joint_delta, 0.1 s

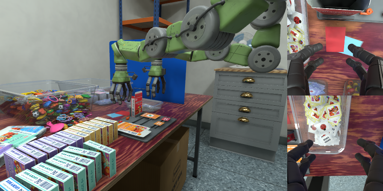R joints 3 -5 96 10 134 127 -138, 541 -220 91, 0 0 -100, 1 -100 0, 93, tips 18 -55 147, 18 55 147, -18 55 147, -18 -55 147. L joints -24 54 17 25 40 -118 -25, 646 -49 67, 0 0 -100, -3 100 0, 53, tips 18 35 147, 18 -34 147, -18 -34 147, -18 34 147. Torso joints 557. Base. Camera 98 622 269, 52 -83 -20, -85 -53 1

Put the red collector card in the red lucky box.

R500500500500500500500501t500500500i500501500m500501500r500500500 L500499501500500499500538t500523503i500474503m500474503r500526503 B500500500
